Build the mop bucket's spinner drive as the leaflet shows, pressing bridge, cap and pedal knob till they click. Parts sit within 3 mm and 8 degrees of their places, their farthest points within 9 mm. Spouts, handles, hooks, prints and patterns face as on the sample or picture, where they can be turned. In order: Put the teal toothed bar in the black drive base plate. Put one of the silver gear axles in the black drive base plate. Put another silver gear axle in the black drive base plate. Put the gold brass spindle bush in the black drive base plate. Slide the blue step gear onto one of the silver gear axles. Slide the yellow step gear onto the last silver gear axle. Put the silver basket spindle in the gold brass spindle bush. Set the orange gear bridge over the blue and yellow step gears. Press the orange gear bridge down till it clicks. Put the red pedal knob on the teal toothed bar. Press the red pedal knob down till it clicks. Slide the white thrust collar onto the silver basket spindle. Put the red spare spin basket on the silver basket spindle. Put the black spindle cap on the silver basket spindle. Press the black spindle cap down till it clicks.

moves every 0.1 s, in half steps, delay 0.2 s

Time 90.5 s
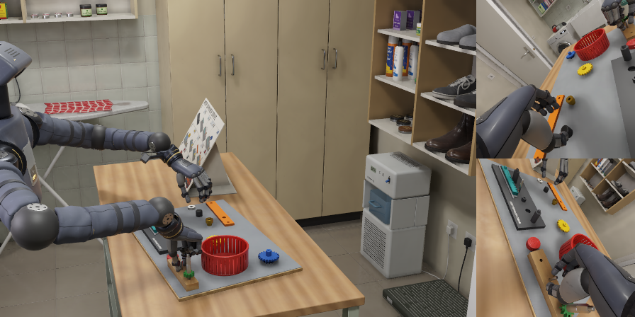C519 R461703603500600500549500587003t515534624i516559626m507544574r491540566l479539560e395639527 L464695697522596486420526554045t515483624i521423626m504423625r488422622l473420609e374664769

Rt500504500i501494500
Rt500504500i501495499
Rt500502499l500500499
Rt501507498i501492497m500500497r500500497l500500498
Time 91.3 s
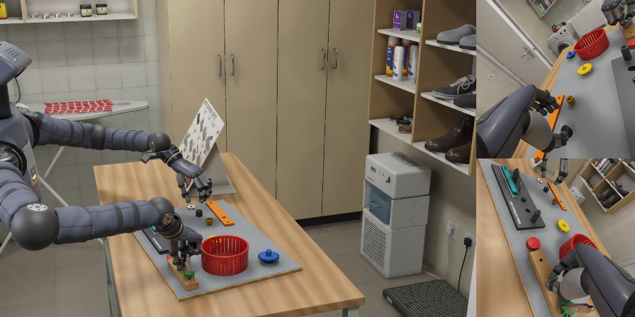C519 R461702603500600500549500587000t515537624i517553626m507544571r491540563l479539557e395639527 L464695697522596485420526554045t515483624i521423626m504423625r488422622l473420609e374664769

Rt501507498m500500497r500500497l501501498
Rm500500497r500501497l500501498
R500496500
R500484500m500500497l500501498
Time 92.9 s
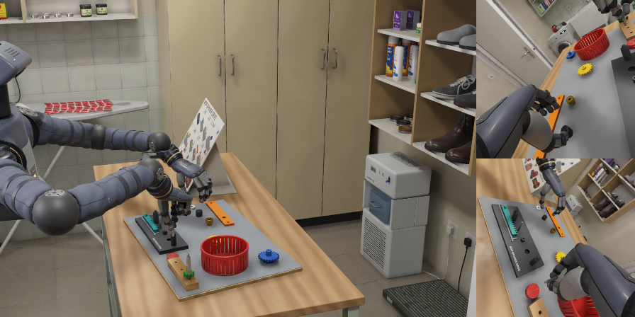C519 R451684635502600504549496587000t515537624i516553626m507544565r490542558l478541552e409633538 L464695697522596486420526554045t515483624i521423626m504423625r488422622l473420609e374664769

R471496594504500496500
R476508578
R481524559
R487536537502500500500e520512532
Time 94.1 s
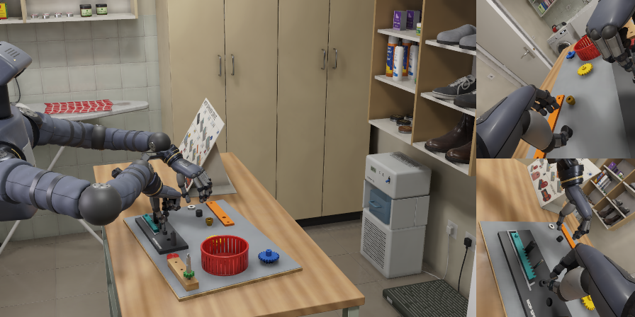C519 R443696660503600506548493587000t515537624i516553626m507544565r490542558l478541552e422639556 L464695697522596485420526554045t515483624i521423626m504423625r488422622l473420609e374664769

R502502500498500500500
R504504502496500500500
R502504502
R500504500
hold
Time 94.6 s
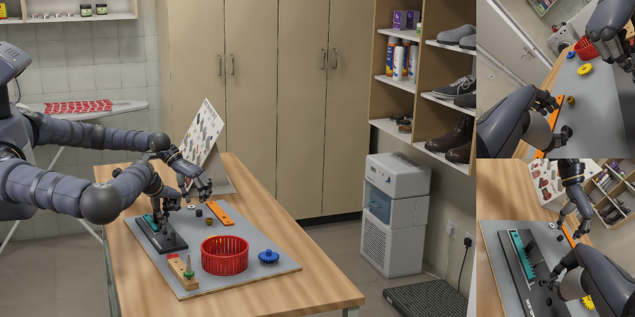C519 R444696660503600505548494587000t515537624i516553626m507544565r490542558l478541552e423639557 L464695697522596485420526554045t515483624i521423626m504423625r488422622l473420609e374664769

hold
R500500500
hold
hold
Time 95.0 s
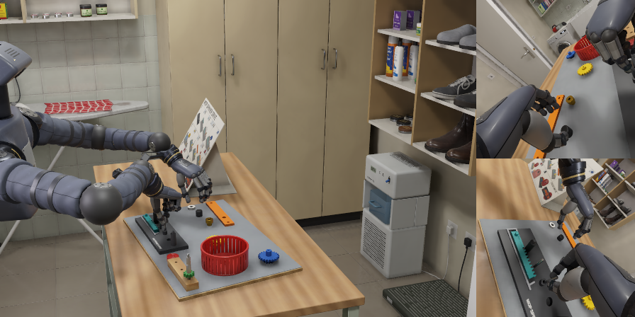C519 R444696660503600505548494587000t515537624i516553626m507544565r490542558l478541552e423639557 L464695697522596486420526554045t515483624i521423626m504423625r488422622l473420609e374664769

R500502500
hold
hold
hold
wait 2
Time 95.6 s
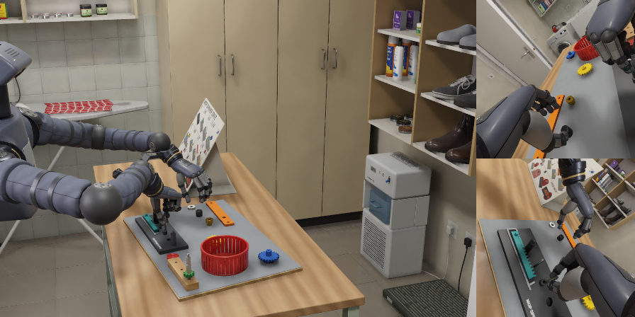C519 R444697660503600505548494587000t515537624i516553626m507544565r490542558l478541552e423639557 L464695697522596485420526554045t515483624i521423626m504423625r488422622l473420609e374664769

hold
R500498500
R500496500
R498496502
R496496504
R496498504
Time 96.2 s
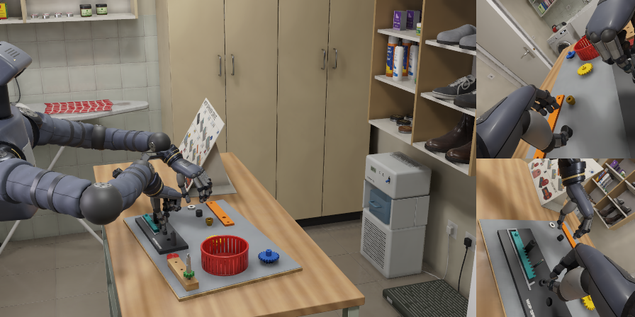C519 R444696660503600504548494587000t515537624i516553626m507544565r490542558l478541552e423639557 L464695697522596485420526554045t515483624i521423626m504423625r488422622l473420609e374664769

R498502502
hold
R500504500
hold
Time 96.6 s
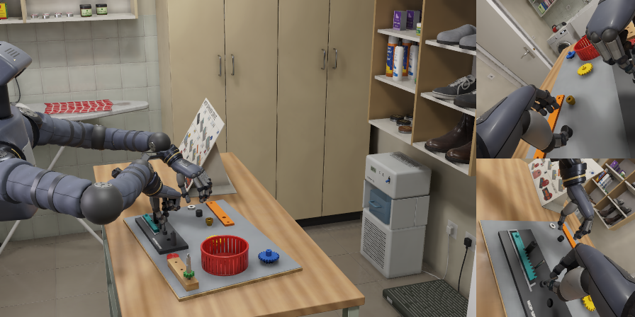C519 R443696661504600505548494587000t515537624i516553626m507544565r490542558l478541552e423639558 L464695697522596485420526554045t515483624i521423626m504423625r488422622l473420609e374664769

R498502500
hold
R500502498
hold
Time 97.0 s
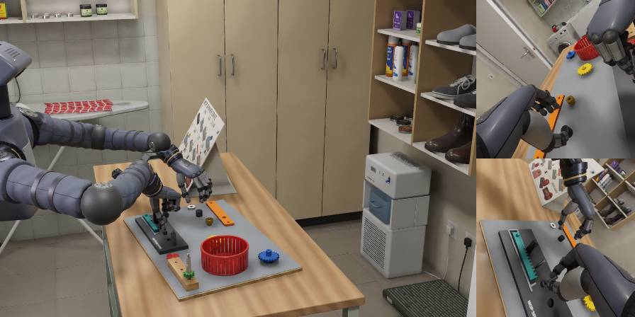C519 R443697661503600505548494587000t515537624i516553626m507544565r490542558l478541552e423640558 L464695697522596485420526554045t515483624i521423626m504423625r488422622l473420609e374664769

R500500500
hold
hold
R500504500
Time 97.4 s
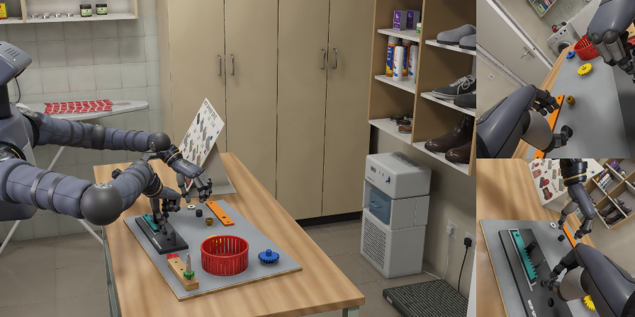C519 R443697661503600505548494587000t515537624i516553626m507544565r490542558l478541552e423640557 L464695697522596485420526554045t515483624i521423626m504423625r488422622l473420609e374664769

R500506500
R500508500
R500508500
hold
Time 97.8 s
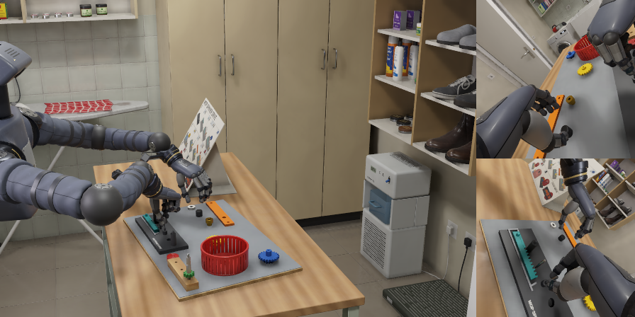C519 R443698661503600505548494587000t515537624i516553625m507544565r490542558l478541552e423640558 L464695697522596485420526554045t515483624i521423626m504423625r488422622l473420609e374664769

hold
hold
R500502498
R500500498
hold
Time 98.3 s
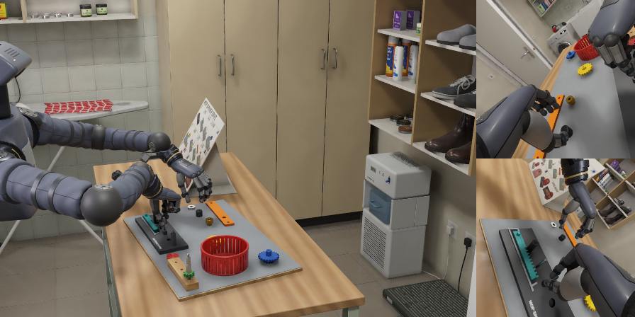C519 R443698661503600505548494587000t515537624i516553625m507544565r490542558l478541552e423640558 L464695697522596485420526554045t515483624i521423626m504423625r488422622l473420609e374664769

Rt502506499i501495499
Rt500502500i500498500
R500500500t500499500i500501500
Rt500497499i500502499
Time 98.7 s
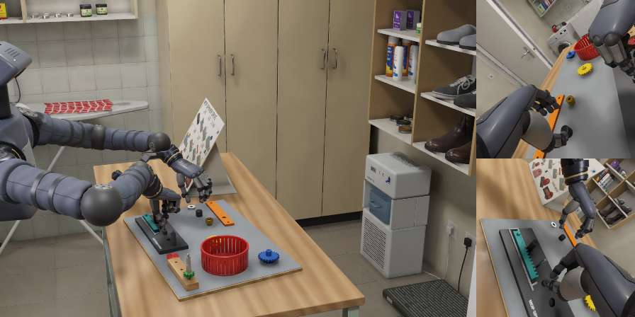C519 R443698661503600505548494587000t516537624i516554626m507544565r490542558l478541552e423640557 L464695697522596485420526554045t515483624i521423626m504423625r488422622l473420609e374664769

Rt500496499i500503499
Rt500496500i499504500
Rt500496501i499507500m500499504r500500502l500498502
Rt500498501m500499505l501498503
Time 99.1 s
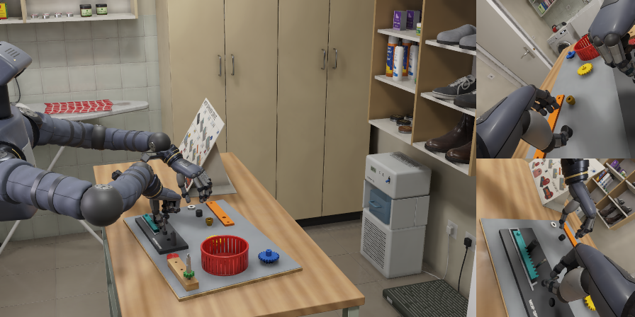C519 R443698661503600504548494587001t515534623i516556625m507544565r490542558l478541552e423640557 L464695697522596485420526554045t515483624i521423626m504423625r488422622l473420609e374664769

Rm500500503r500499506l500499506
Rm500500502
Rm500500502r500499505l500500503
Rl500500502
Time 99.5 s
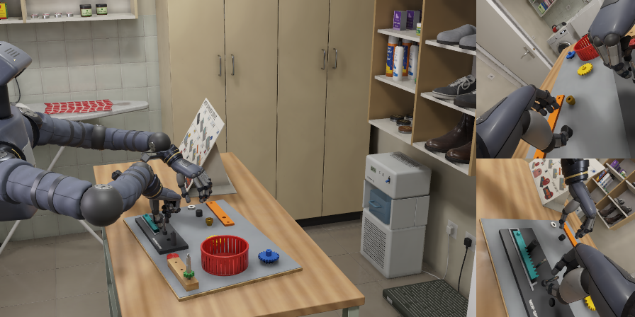C519 R443698661503600505548494587006t515531624i516562625m507544569r490541562l479539557e423640557 L464695697522596485420526554045t515483624i521423626m504423625r488422622l473420609e374664769

Rm499500502
Rm499500502
Rm500500502l501500500
R500498500m500500502
R500490500m500500502
R500480500
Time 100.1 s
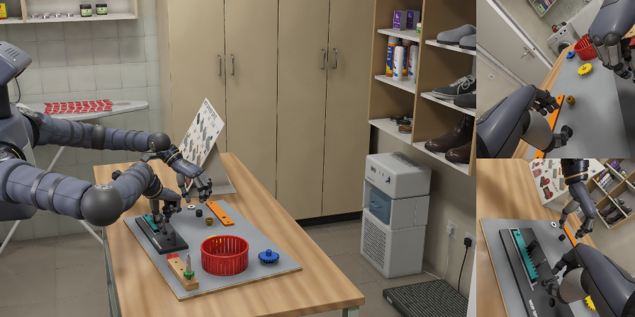C519 R443698661503600505548494587007t515531625i516562625m506543572r490540566l479539560e423640558 L464695697522596485420526554045t515483624i521423626m504423625r488422622l473420609e374664769

R500466500
R500456500
R500460500
R498472500
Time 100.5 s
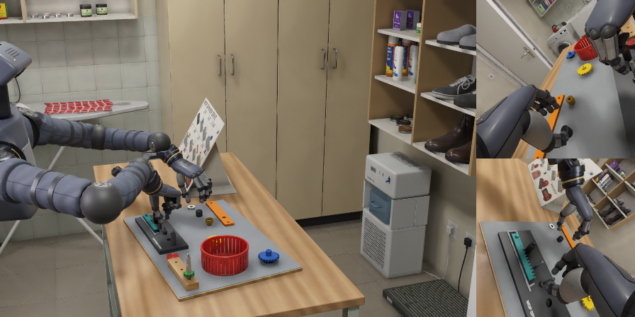C519 R443691661504600505548494587007t515531625i516562625m506543574r490540566l479539559e423637557 L464695697522596485420526554045t515483624i521423626m504423625r488422622l473420609e374664769

hold
R500496500
hold
hold
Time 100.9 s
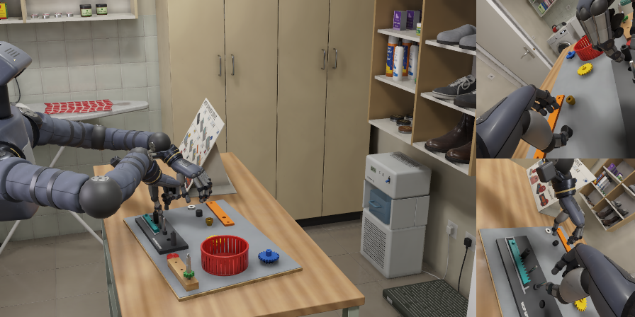C519 R443687661504600505548494587007t515531625i516562625m506543574r490540566l479539559e423635557 L464695697522596485420526554045t515483624i521423626m504423625r488422622l473420609e374664769

Rt504502500i499504501m500500501
Rt527514497i499524501m499501514r500499507l500500501
Rt546531484i500553492m498530546r498507532l499500516
Rt545547468i508565479m496582544r493547553l492520540
Rt521554457i511555472m499601515r491592534l481563537
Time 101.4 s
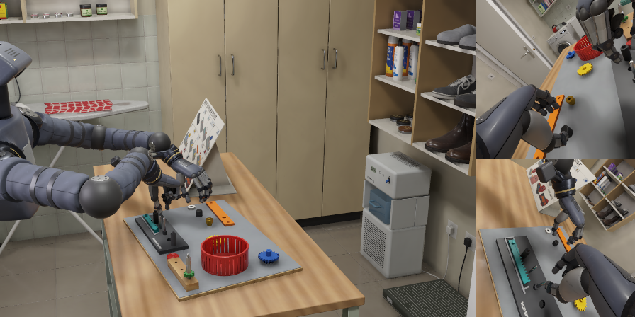C519 R443687661503600505548494587007t531538624i515576627m506543583r491539570l479539560e423635557 L464695697522596485420526554045t515483624i521423626m504423625r488422622l473420609e374664769

Rt497544463m500577486r491591503l480578512
Rt487528476i505512489r500556482l485560488
Rt495510490i501499501m501507494l495524486
Rt498495504i494477519m500479513r502495503
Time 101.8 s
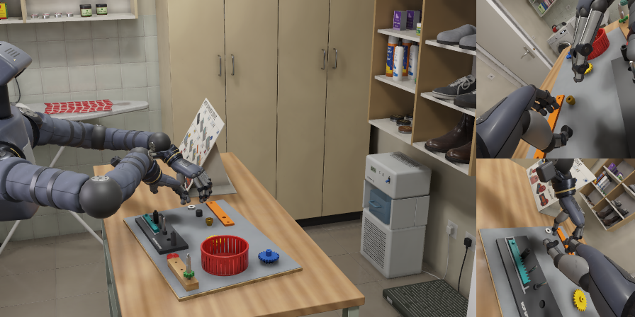C519 R443687661503600505548494587031t563597578i525640600m504644610r480630610l460606599e423635557 L464695697522596485420526554045t515483624i521423626m504423625r488422622l473420609e374664769

Rt495479513i491444529m500431515r502457517l502484509
Rt483464514i492420522m501404482r505414498l512442510
Rt471455503i498428506m502423455r507415461l519424480
Rt472463496i501459497m502465454r506448451l516442460
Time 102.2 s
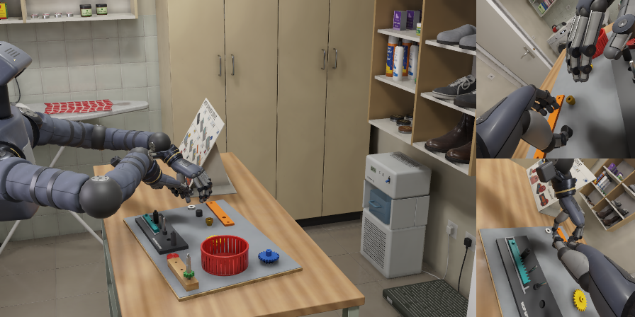C519 R443687661503600505548494587000t555590584i518605624m504600625r483611618l459608596e423635557 L464695697522596485420526554045t515483624i521423626m504423625r488422622l473420609e374664769

Rt481476494l510478462
Rt491490497i500496499m500499492
Rt497497498r500499494l501500495
R500500498504500500500t498498499i500496499r500500495
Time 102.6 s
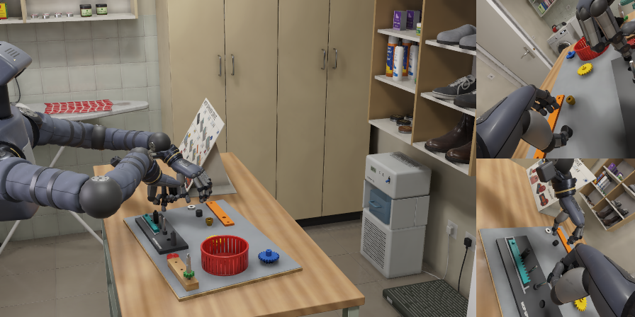C519 R443687661503600505548494587000t525548582i517550625m506544576r490540572l477539563e423635557 L464695697522596485420526554045t515483624i521423626m504423625r488422622l473420609e374664769

R500502494514500497500i500499500e486508475
R501504492522500496500t498498499
R501504490526500496500
R501506492526500496500
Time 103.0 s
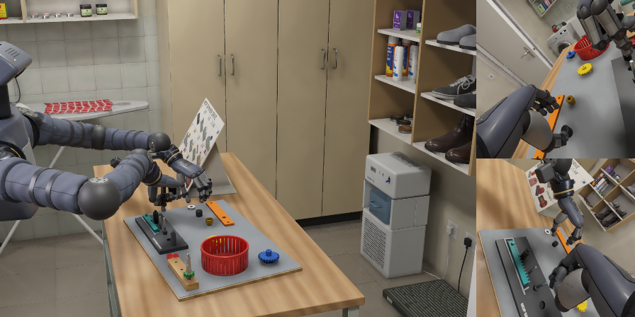C519 R443688660505599511548488587000t523545581i517548625m506544574r490540567l478538560e420637553 L464695698522596485420526554045t515483624i521423626m504423625r488422622l473420609e374664769

R500510494522500496500t499500500
R498508496514500497500
R500504498
hold
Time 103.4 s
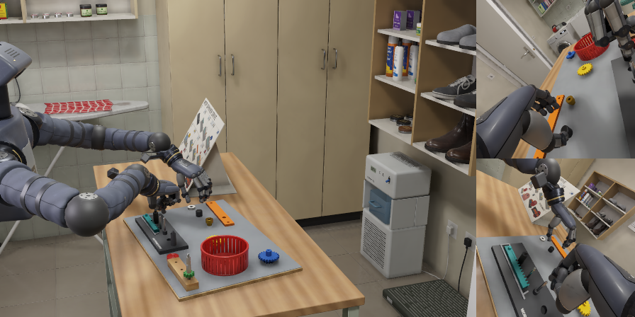C519 R443689659508595529548471583000t521544580i517547624m506544574r490540567l478538560e415643546 L464695697522596485420526554045t515483624i521423626m504423625r488422622l473420609e374664769

hold
hold
hold
R500508500
R500516502500500502500
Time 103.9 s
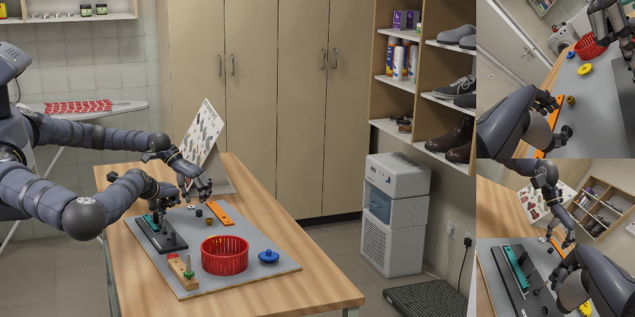C519 R444689659508595529548471583000t521544580i517547624m506544574r490540567l478538560e415643546 L464695697522596485420526554045t515483624i521423626m504423625r488422622l473420609e374664769

R500520502
R500520500
R498520500
R498526498
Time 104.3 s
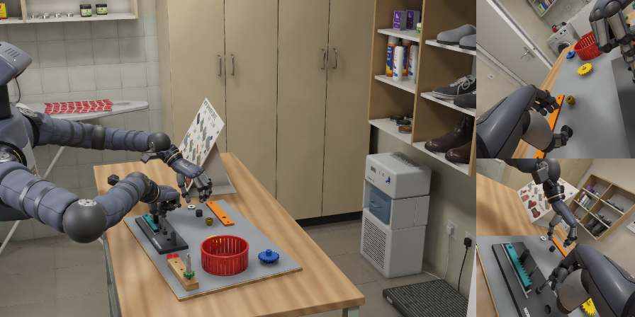C519 R444693660507595530548471583000t521544580i517547624m506544574r490540567l478538560e415645546 L464695697522596485420526554045t515483624i521423626m504423625r488422622l473420609e374664769

R500530498
R500532498
R500530500
R500528500i500502501
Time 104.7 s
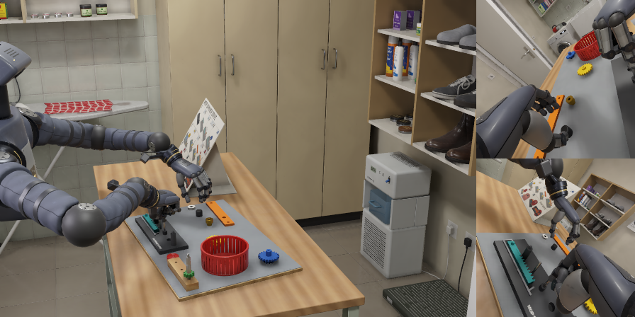C519 R443697660507595530548470583000t521544580i517547624m506544574r490540567l478538560e415648546 L464695697522596485420526554045t515483624i521423626m504423625r488422622l473420609e374664769

R500528498
Ri499503501
hold
hold
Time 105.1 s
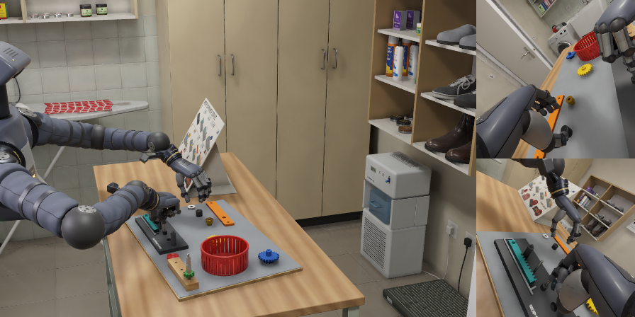C519 R443697660508595531547469582000t521544580i517547624m506544574r490540567l478538560e415649547 L464695697522596486420526554045t515483624i521423626m504423625r488422622l473420609e374664769

Ri499503501
hold
R502524496
R502516496i499503501
R500504498
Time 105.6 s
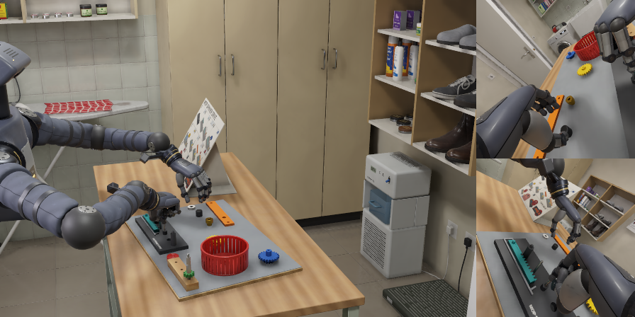C519 R443697660508595531547469582000t521544580i517548624m506544574r490540567l478538560e415649547 L464695697522596486420526554045t515483624i521423626m504423625r488422622l473420609e374664769

R500494498
R502484500
R500486500e502484498
Ri500499500
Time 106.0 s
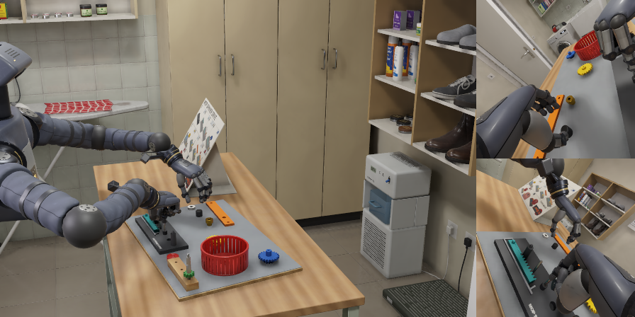C519 R444696660507595529548471583000t521544580i517550625m506544574r490540567l478538560e415647546 L464695697522596485420526554045t515483624i521423626m504423625r488422622l473420609e374664769

R500498500i500498499
hold
R500498500i500499500
R498490502
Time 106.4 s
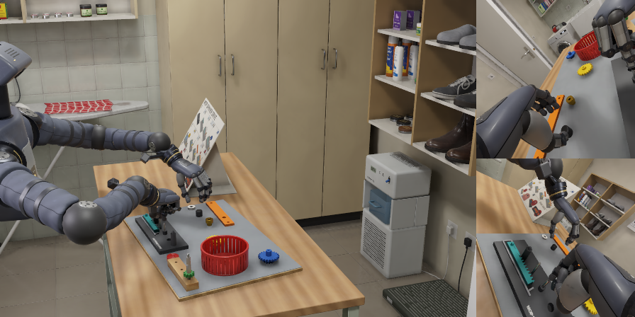C519 R443695660507595529548471583000t521544580i517548624m506544574r490540567l478538560e415646547 L464695697522596485420526554045t515483624i521423626m504423625r488422622l473420609e374664769

R495482508
R486484529
R478490548500500498500
R483500545
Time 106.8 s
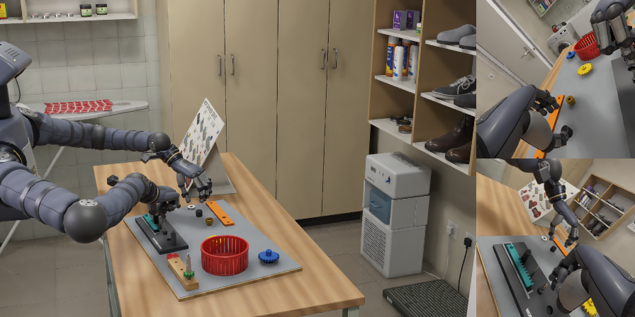C519 R442692662507595529548471583000t521544580i517548625m506544574r490540567l478538560e417646548 L464695697522596486420526554045t515483624i521423626m504423625r488422622l473420609e374664769

R490506527
R495504510
hold
hold
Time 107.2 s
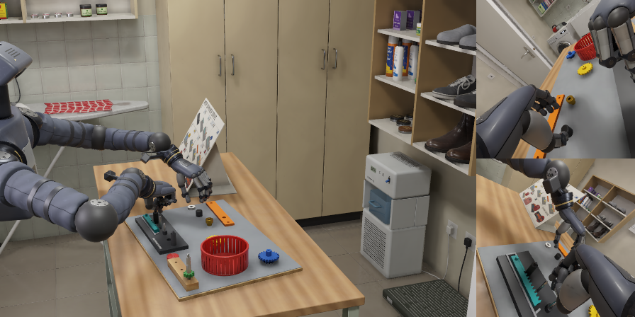C519 R439692669507595529548471583000t521544580i517548625m506544574r490540567l478538560e420648554 L464695698522596485420526554045t515483624i521423626m504423625r488422622l473420609e374664769

hold
hold
R500510502
R498518502
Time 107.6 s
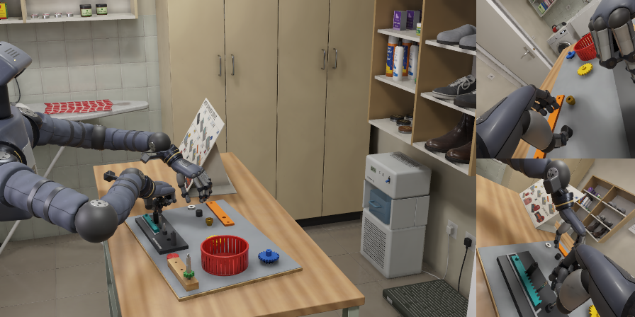C519 R439692669508595529548471583000t521544580i517548625m506544574r490540567l478538560e420649554 L464695697522596485420526554045t515483624i521423626m504423625r488422622l473420609e374664769

R498518500
R500516500
R500520500
R500524498
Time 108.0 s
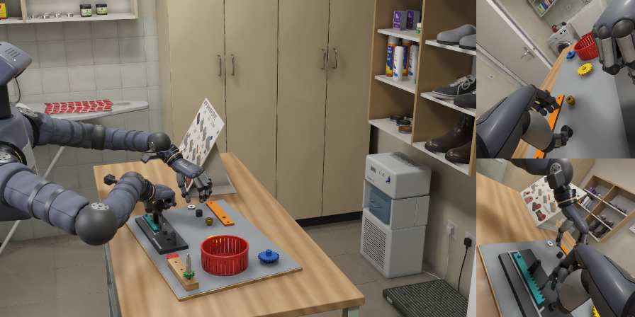C519 R439696669508595530548470583000t521544580i517548625m506544574r490540567l478538560e419651554 L464695697522596485420526554045t515483624i521423626m504423625r488422622l473420609e374664769

R500528498
R500528498498500502500
R500528498
hold
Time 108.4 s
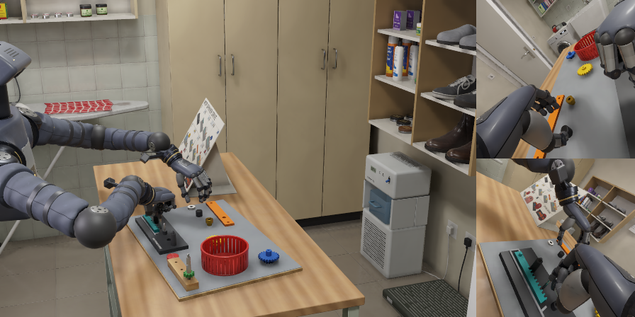C519 R439697669508595531547469583000t521544580i517547624m506544574r490540567l478538560e419653554 L464695697522596486420526554045t515483624i521423626m504423625r488422622l473420609e374664769

hold
R502516496
R502506496
R502494498i500501500
R500486500e504482500
